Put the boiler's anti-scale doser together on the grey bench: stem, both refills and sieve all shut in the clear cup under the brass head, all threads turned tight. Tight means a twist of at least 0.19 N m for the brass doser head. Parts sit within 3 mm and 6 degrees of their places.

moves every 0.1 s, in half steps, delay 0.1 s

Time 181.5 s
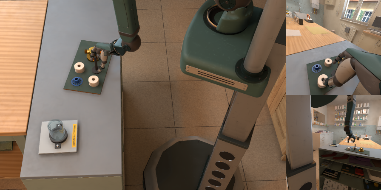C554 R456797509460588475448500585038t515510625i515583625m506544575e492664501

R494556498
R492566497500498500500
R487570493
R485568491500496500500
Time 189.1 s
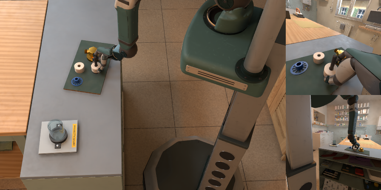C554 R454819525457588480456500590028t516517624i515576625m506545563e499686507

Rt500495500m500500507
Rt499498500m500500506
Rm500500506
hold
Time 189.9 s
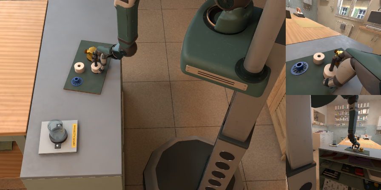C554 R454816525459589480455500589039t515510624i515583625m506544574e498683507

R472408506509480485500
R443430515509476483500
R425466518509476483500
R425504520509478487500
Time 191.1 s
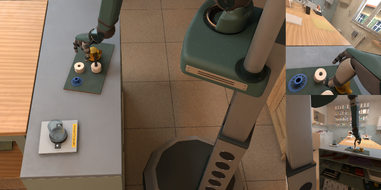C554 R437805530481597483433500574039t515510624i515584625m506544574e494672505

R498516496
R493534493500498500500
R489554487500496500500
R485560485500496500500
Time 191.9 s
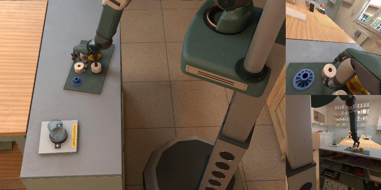C554 R434819526482597482431500572039t515510624i515584625m506544574e496687501

hold
hold
hold
Rt500511500i500488500
R500500500
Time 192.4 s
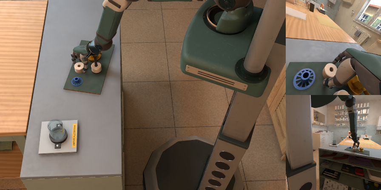C554 R434820526482597483431500572039t515510624i515583625m506544574e496689501

Rt500511500
Rt500498500i500499500
Rt501502499i501495499m500500499
Rt501507498i501490498m500500497
Rt501512498i501487497
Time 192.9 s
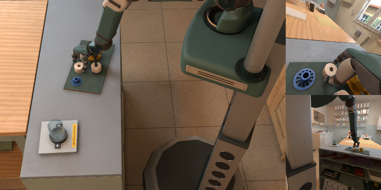C554 R434820526482597483431500572027t515516624i515573625m506544574e496689501

Ri501489498m500500497
R500492500t500514498i501487498m500500497
R500476500m500500497
R500454500t501513498m500500497
R500432500m500500497
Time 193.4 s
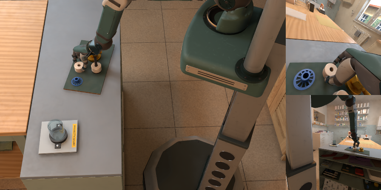C554 R434818526482597482431500572025t515518624i515572625m506544569e496687501

R510420501
R522410504500502500500m500500497
R541416507500504498500
R561428511500508498500m500500497
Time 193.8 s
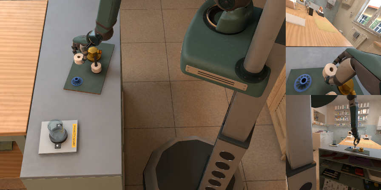C554 R436802526481597483431499573025t515518624i515572625m506544566e493669503

R579448514498512500500
R591466515498514500500
R585486513500512498500m500501499
R565504511500508498500
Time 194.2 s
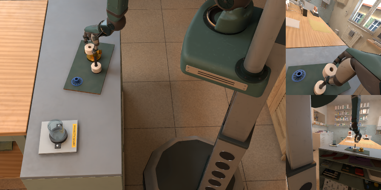C554 R451791529480597484437500578025t515518624i515572625m506544563e496654508

R541514509500506498500
R518514505
R504510502
R500506500
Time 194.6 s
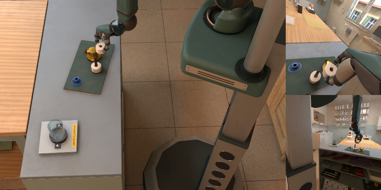C554 R460792531480597485441500580026t515518624i515572625m506545563e499654512

hold
hold
hold
R489500493500498500500
R479502484500494500500
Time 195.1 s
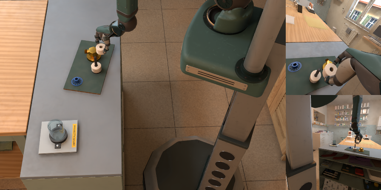C554 R460793531480597485440500580026t515518624i515572625m506545563e499655512

R472506476500492500500
R472506476500492500500
R476508480500494500500
R483508487500496502500
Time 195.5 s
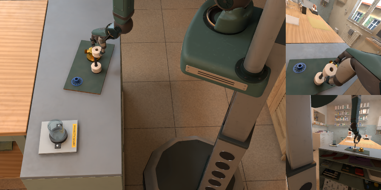C554 R455794527481597484437500577026t515518624i515572625m506545563e496656509

R493510493
R500514498
R500518500
R500526500
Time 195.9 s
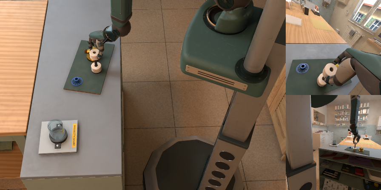C554 R453796525481597484435500576026t515518624i515572625m506545563e495659507

R502540500
R500552500
R502554500
R500546500
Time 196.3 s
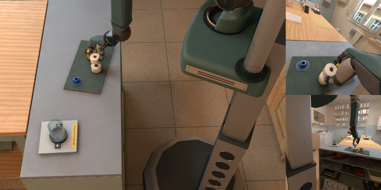C554 R453804525481597484435500576026t515518624i515572625m506545563e495667507

R500528502
R500514502
hold
hold
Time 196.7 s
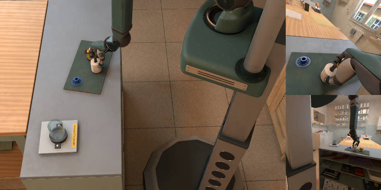C554 R453811525481597484435500576026t515518624i515572625m506545563e496674507

hold
R500500500t500510499i501490498
Rt500503500i500497500
Rt500499500i500501500
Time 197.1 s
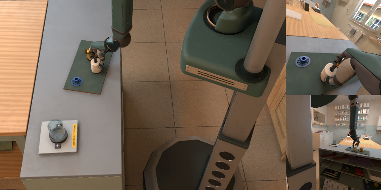C554 R453811525481597484435500576026t515517624i515572625m506545563e496674507

Rt500497500i500503500
Rt500495500i500505500
Rt500495500i500507500m500499505
Rt500499500m500499506
Ri500503500m500500506
R500498500m500500506
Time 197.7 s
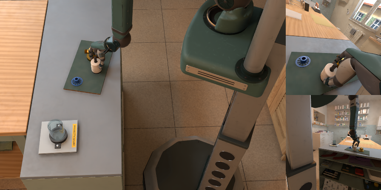C554 R453811525481597484435500576034t515512624i515579626m506544566e496674507

R502490502496508504500m500500506
R504480502491516511500
R506478502487524517500t500501500
R506482502487526519500
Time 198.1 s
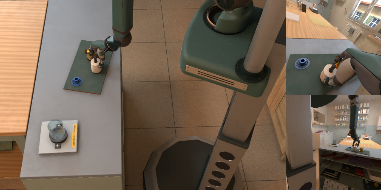C554 R454809525476596482440500580033t515513624i515580626m506544573e496673507

R506486502488526521500
R504486500488524521500
R506490500490522523500
R504492500492520523500
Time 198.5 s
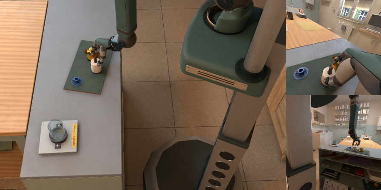C554 R454805525459589480455500589033t515514624i515580626m506544574e496672508

R504498500492516521500
R504500500493514517500
hold
hold
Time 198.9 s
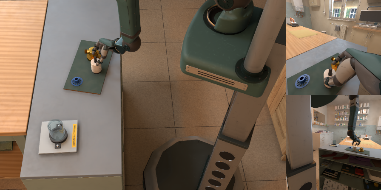C554 R454804525445581481467500594033t515514624i515580626m506544574e497676508

hold
Rt500505500i500495500
hold
Ri500495500
Rt500504500i500494500
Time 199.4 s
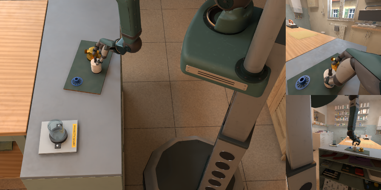C554 R454804525443580481467500595028t515517624i515577626m506544574e497676508

Rt500504500i500494500
Rt500504500i500494500
Rt500504500i500494500
Rt500504500i500493500
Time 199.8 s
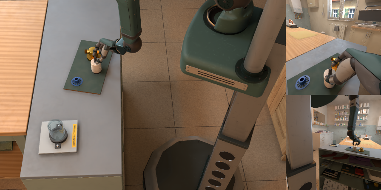C554 R454804525444580481467500595021t515521624i515571626m506544574e497676508

Rt500504500i500493500
Rt500504500i501493500
Rt500505500i501493500
Rt500505500i501494500
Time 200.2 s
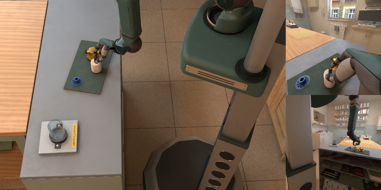C554 R454804525444580481467500595013t515526624i515563626m506544574e497676508

Rt500505500
Rt500505500
Rt500505500
Rt500505500
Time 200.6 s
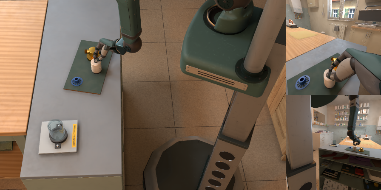C554 R454804525444580481467500595004t515531625i516557626m506544574e497676508

Rt500503499i501495499
Rt501509497i502488496m500500498
Rt501514495i503482493m500500497
Rt501513496i502486495m500500497
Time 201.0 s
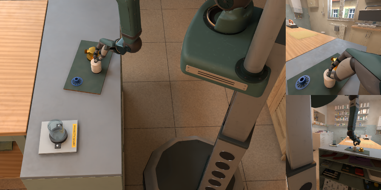C554 R454804525444580481467500595001t515533624i517556626m506544573e497676508

Rt501513496m500500497
Rm500500497
Rm500500497
R498492498t501511497i502489496m500500497
R498478494t501510497m500500497
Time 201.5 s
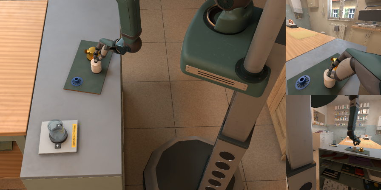C554 R454804525444580481467500595001t515534624i516555626m506544568e497676508

R492464481500496502500i501490496m500500497
R483460459500490502500t501509498i501491497m500500497
R475462436500484500500m500500497
R467466420500480500500m500501498
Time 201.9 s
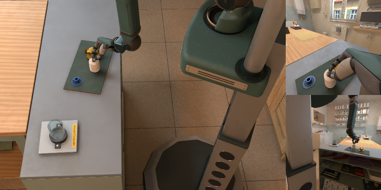C554 R452797520444580478463499593001t515533625i516555626m507544565e495670506

R465470413500480500500t502508497i501492497m500501498
R465472409500478500500t502507498i501493498m500501500
R463472409500478500500t502505498i501495498m500500501
R463474409498478500500t501507498i501493498m500499502
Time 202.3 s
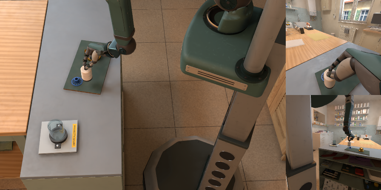C554 R446791502448580470450499586002t515533624i516556626m507545563e489664496

R462474407498478500500t501508498
R464474407500478500500t501510497i501490496
R464474407500478500500t502511497i502489496m500501499
R462474407498480500500t502510497i502490496m500501498
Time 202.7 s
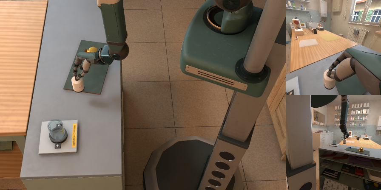C554 R438786483453580463437499578001t515533624i516555626m507544565e485659483

R462474407498480500500t502511497i502489496
R465474409500480500500t502512497
R465474409500480500500t502513496i502488496
R464474407500480500500
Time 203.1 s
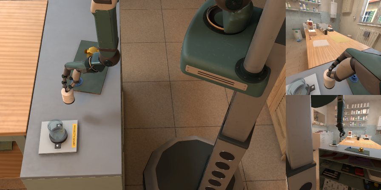C554 R431781465459580456427500568001t515534624i516555626m507545563e484654471

R464474407500482500500t502511497
R464476407500482500500t501510497i501489496
R467482414500484500500t501508498i501490497
R472490426500486502500t501507498i501492497
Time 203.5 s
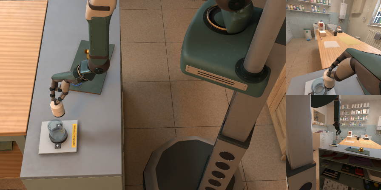C554 R424776446466580451418500557001t515534624i516555626m507545563e484650459

R482502447498490500500
R492512473t501506499i501494498m500500501
R497514490t501505498i501495498m500499502
Rt501507498i501493498
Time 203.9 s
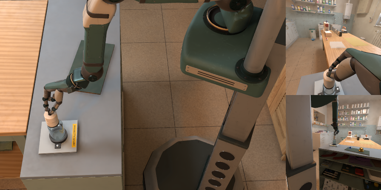C554 R420777436469580449415500553002t515533625i516555626m507545563e484651453

R500502500i501493498
Rt501509497i501492497
R500500500t502511497i502489496m500500499
Ri502490496m500501499
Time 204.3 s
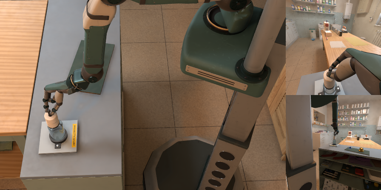C554 R420778436469580449415500553001t515533624i516555626m507544565e484653453

Rt502512497i502489496m500501498
R504500502t502513496i502487495
R508504501
R510510501i502488496
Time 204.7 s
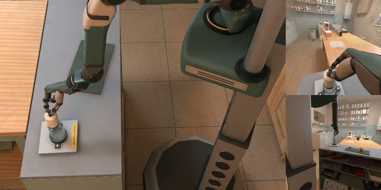C554 R421779436468580449415500553001t515534624i516555626m507545563e484653453

R506516500t501512497
R502520500
R500522500t502510497i502489496
R500520500t501509498i501491497
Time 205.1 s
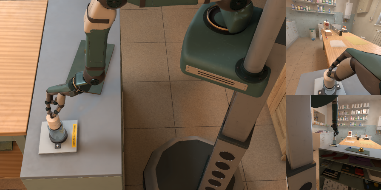C554 R422782436469580449415500553001t515534625i516555626m507545563e484656453

R502520502t502507498i501493498
R502526502t501505498i500495498m500499501
R500538502t501504499m500499503
R500548500t501503499i501496499m500499504
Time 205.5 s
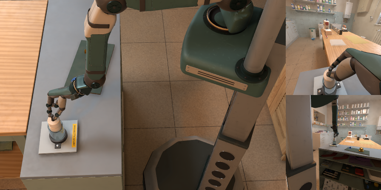C554 R422788436469580449415500553002t515533624i516556626m507545563e483660453

R500552500t501506498i501495498m500500504
R502548502t502510497i502491497m500500501
R502540502m500500498
R500526502500500502500t502512497i502489496
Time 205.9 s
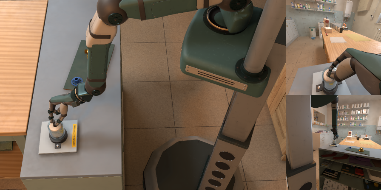C554 R422798436469580449415500553001t515533624i517556626m507544567e484671453

R500514502t502514496i502486495m500500497
R500506502m500501498
hold
Rt502512496i502488495
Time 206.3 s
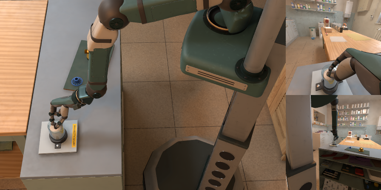C554 R422801436468580449415500553001t516534624i517555626m507545564e484675453

Rt502510497i501489496m500500499
Rt502509497i501490496
R500500500t501505499i500495499
Rt500501500i501500500m500500501
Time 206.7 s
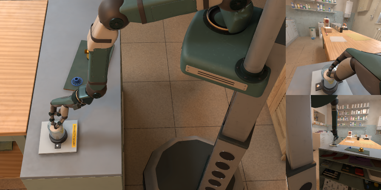C554 R422801436468580449415500553002t516533624i516555626m507545563e484675453

Rt500498500i501502500
Rt500496500i500504500
Rt500493499i499510499m500499503
Rm500499505
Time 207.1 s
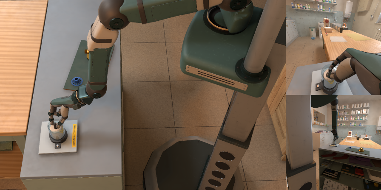C554 R422801436468580449415500553006t515530625i517558626m507545564e484676453

Rt500499500i499506500m500499504
Ri499502500m500498505
R502490506m500498504
R503472514500502500500i499501500
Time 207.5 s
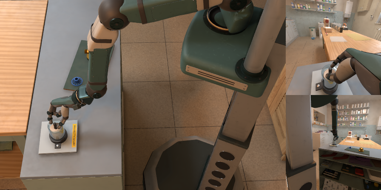C554 R422801436468580449415500553011t516528624i516565625m507543570e484676453

R509466539500508500500m500500502
R520480573500514500500
R528500596500518500500m499501502
R530514604500522500500
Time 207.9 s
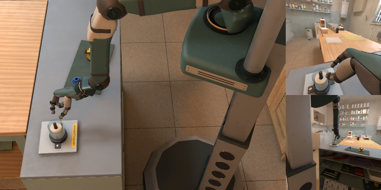C554 R425796447465580451419500558011t516528624i515566625m507542572e483670457

R530518604498522500500
R530520602500522500500m500501501
R528520604500522500500
R529520606500524502500
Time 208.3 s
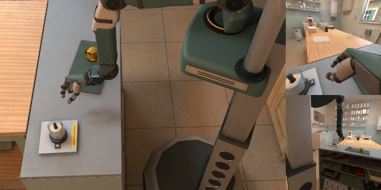C554 R430800468457580457429500570011t516528624i515566625m506543574e484672470

R531522608500524502500
R531520606500524500500
R529520606500524500500
R531520606500524500500
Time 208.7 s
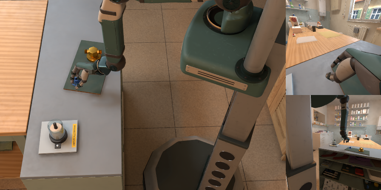C554 R436804489450579464442500581011t516528624i515566625m506543574e486676483

R528520598500522500500
R525516586500518500500
R519512567502514500500
R514506545502510500500
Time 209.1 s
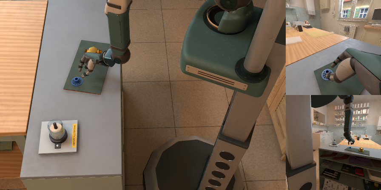C554 R441808508445579472454500589011t516528624i515566625m506543574e491680495

R508504525
R505502514
R502502506500502500500
hold
